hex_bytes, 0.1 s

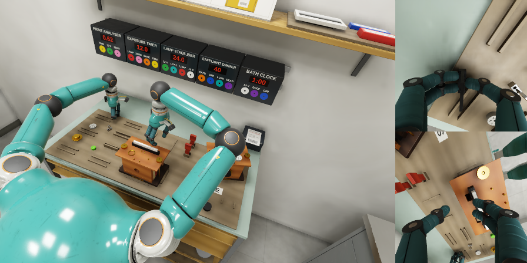R -82 632 615, -2 100 1, -66 -1 -75, 42, tips 0 -30 145, 12 29 147, -12 29 146. L -373 804 928, 0 100 0, 13 0 -99, 8, tips 0 14 129, 12 -11 130, -12 -11 130. Base. Camera 823, 9 68 73, 99 -13 0

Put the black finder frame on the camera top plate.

8287278438067F99DDA9D80080080080080080080080080082D86072680080083AFFF800800800800800800800800800800800800
